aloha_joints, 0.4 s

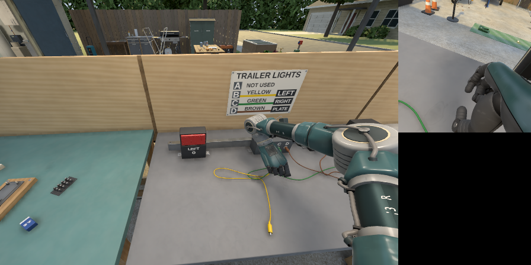R joints 96 40 -120 66 -79 116 27, 503 -377 95, -7 -42 -91, -100 -2 9, 14, tips 18 26 107, 18 67 108, 7 43 74, -10 40 66, -22 39 59. Torso joints 676. Base. Camera 141 -11 591, 79 -6 -60, -8 -100 0
[1.670, 0.694, -2.098, 1.147, -1.385, 2.019, 0.479, 0.15, 0.018, 0.026, 0.107, 0.018, 0.067, 0.108, 0.007, 0.043, 0.074, -0.010, 0.040, 0.066, -0.022, 0.039, 0.059, 0.676, 0.000, 0.000, 0.000]

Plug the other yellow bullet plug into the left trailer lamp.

[1.661, 0.743, -2.086, 1.146, -1.177, 2.002, 0.765, 0.15, 0.018, 0.026, 0.107, 0.018, 0.067, 0.108, 0.007, 0.043, 0.074, -0.010, 0.040, 0.066, -0.021, 0.038, 0.059, 0.676, 0.000, 0.000, 0.000]
